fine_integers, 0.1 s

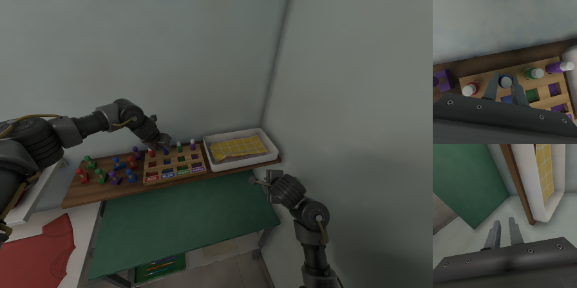R 534 -205 1084, 67 -4 -74, 74 -3 67, 18. L 716 248 1111, 45 -8 -89, -17 -99 1, 26. Base. Head 0 41. Camera 134 1 1644, 75 0 -66, 0 -100 0
53372,-20489,108439,18306,17446,6648,1846,71576,24757,111137,29962,-2533,7328,2568,0,0,0,15,7218

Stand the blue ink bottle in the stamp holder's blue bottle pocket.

53371,-20516,108435,18307,17447,6651,1845,71605,24762,110842,29967,-2536,7333,1989,4,0,2,16,7215
